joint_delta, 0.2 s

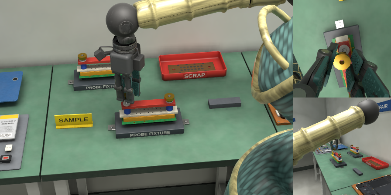R joints 115 33 74 105 -70 -84 -143, 701 -48 133, 0 -1 -100, 51 -86 0, 27. Torso joints 478. Camera -243 524 963, 66 -44 -61, -57 -82 -3

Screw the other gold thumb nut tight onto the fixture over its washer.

R499496499493499501497492
